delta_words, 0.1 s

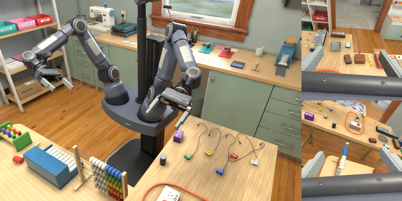R -402 516 867, 77 38 -51, -34 -42 -84, 110. L 53 474 595, -56 32 -77, -82 -4 58, 110. Camera 836, 1 56 83, 100 -2 0

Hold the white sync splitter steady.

R right 0
